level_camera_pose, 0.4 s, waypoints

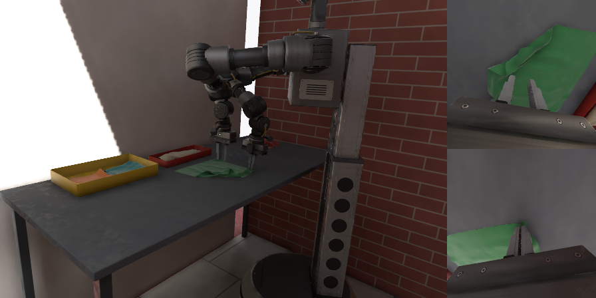R 147 429 1364, -10 99 3, 76 10 -64, 2. L 12 372 1302, 2 100 3, -77 0 64, 28. Base. Camera 448, 1 25 97, 100 -4 0
R537607591490599503576510436002 L503593576502600503423500564028 B500500500

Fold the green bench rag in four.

R537607591490599503576510436017 L502593576501600503423499564028
